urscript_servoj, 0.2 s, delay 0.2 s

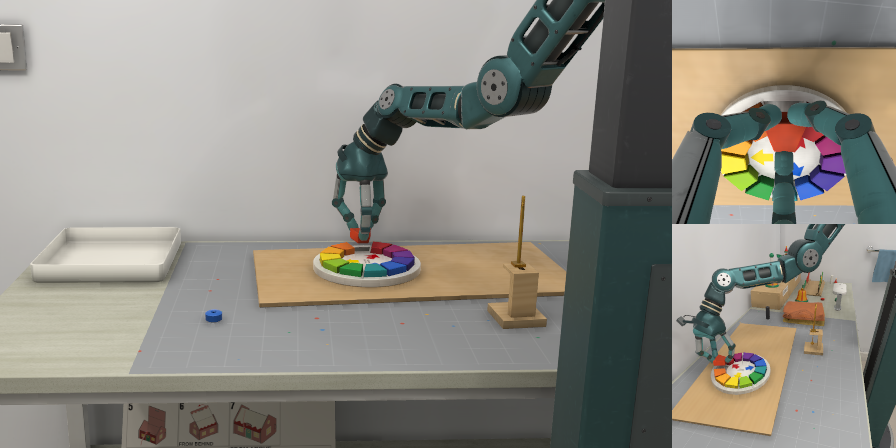R joints -35 30 54 25 -51 140, 483 331 67, 0 1 -100, -42 -91 0, 27, tips 0 -12 152, 11 6 153, -36 21 153. Torso joints 762. Base. Camera -1004 432 497, 96 -4 -28, -3 -100 1
servoj([-0.6164, 0.5253, 0.9452, 0.4321, -0.8855, 2.4465])
rq_move(208)
set_thumb([0.000, -0.012, 0.152])
set_index([0.011, 0.006, 0.153])
set_middle([-0.036, 0.021, 0.153])
set_torso([0.762])
set_base([0.000, 0.000, 0.0000])

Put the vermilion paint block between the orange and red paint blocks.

servoj([-0.6232, 0.5407, 0.8551, 0.4461, -0.8136, 2.4131])
rq_move(233)
set_thumb([0.000, -0.009, 0.151])
set_index([0.008, 0.006, 0.151])
set_middle([-0.028, 0.016, 0.151])
set_base([0.000, 0.000, -0.0001])
